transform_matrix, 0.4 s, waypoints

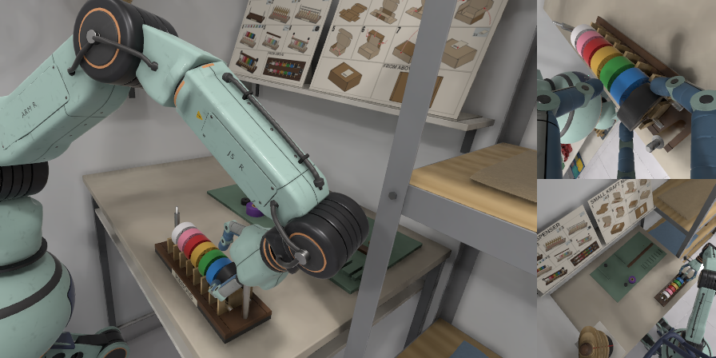R 249 -340 95, 1 75 -66, 0 -66 -75, 59, tips 0 -37 147, 33 18 147, -33 19 147. Base. Camera -11 -727 450, 60 71 -37, 78 -62 8
matrix: 1.000 -0.004 0.012 0.249 -0.012 -0.662 0.749 -0.340 0.005 -0.749 -0.662 0.095; gripper: 0.059; thumb: 0.000 -0.037 0.147; index: 0.033 0.018 0.147; middle: -0.033 0.019 0.147
base: 0.000 0.000 0.000

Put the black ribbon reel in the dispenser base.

matrix: 1.000 -0.001 0.015 0.249 -0.011 -0.769 0.639 -0.332 0.011 -0.639 -0.769 0.079; gripper: 0.044; index: 0.020 0.016 0.144; middle: -0.021 0.017 0.145
